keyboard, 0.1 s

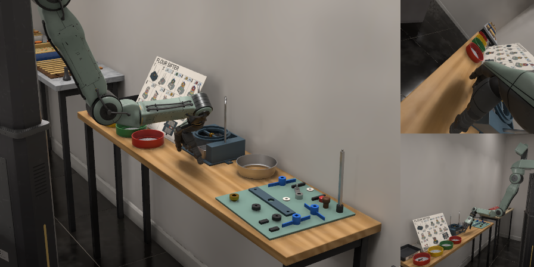R -43 916 2257, 17 98 11, -54 0 84, 98, tips 20 -19 145, 21 129 147, 6 67 119, -16 72 126. Base. Camera 966, 0 35 94, 100 0 0

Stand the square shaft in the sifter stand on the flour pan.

> x14 thumb -1 1 0 middle -1 1 3 ring 0 0 4
